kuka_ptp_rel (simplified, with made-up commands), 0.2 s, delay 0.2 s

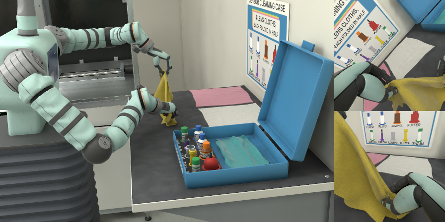R joints 40 19 -46 101 36 -63 99, 486 79 37, 0 71 -70, 100 0 0, 0, tips 14 38 102, 17 48 105, 3 45 103. L joints 67 62 -49 124 85 -106 104, 490 171 177, 4 0 -100, -100 2 -4, 0, tips 15 -38 102, 18 -49 105, 4 -43 103. Torso joints 259. Base. Camera 371 -1396 591, 7 94 -34, 99 -10 -7

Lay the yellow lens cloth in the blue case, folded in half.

R: PTP_REL {A1 1.30, A2 0.77, A3 0.34, A4 1.68, A5 2.38, A6 -5.22, A7 0.87}
R: SET_thumb({thumb_x -0.6, thumb_y 1.3, thumb_z 0.2})
